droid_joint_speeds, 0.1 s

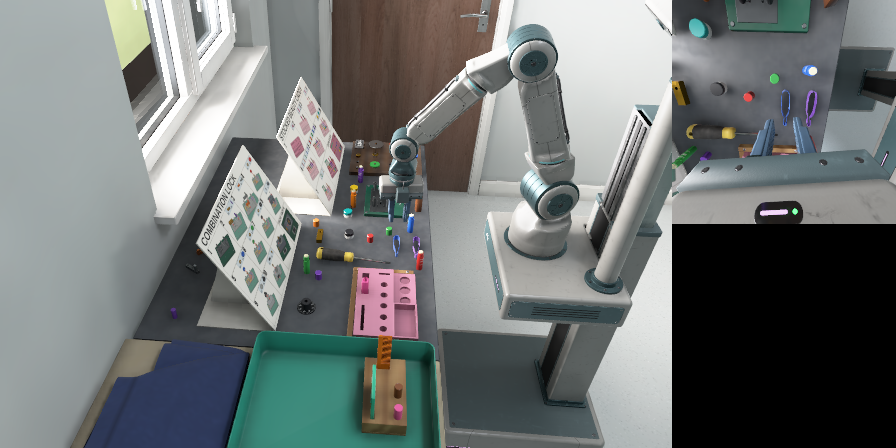R joints -14 14 -18 128 7 38 75, 433 -11 106, 1 0 -100, -99 -11 -1, 27. Torso joints 469. Base. Camera 492 1189 1005, 7 -79 -61, -100 -9 0

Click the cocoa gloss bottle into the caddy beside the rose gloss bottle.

[0.48, -0.02, -0.14, 0.12, 0.05, -0.04, -0.75, 0.76, 0.000, 0.000, 0.000, 0.00]
